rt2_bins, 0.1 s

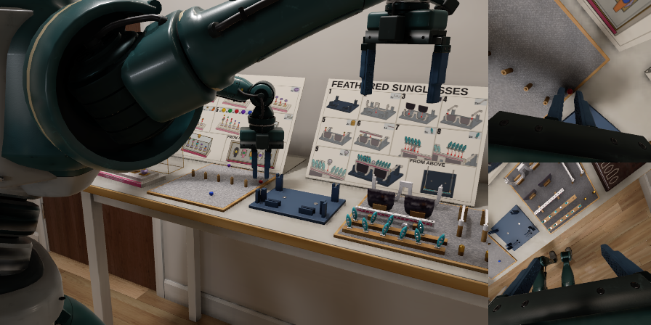R 489 -257 297, 0 0 -100, 0 -100 0, 110. L 554 160 36, 0 0 -100, 80 -60 0, 19. Base. Camera -120 -647 376, 58 76 -28, 79 -61 1

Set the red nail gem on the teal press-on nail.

0 128 128 128 128 128 128 0 128 128 125 128 128 128 211 128 128 128
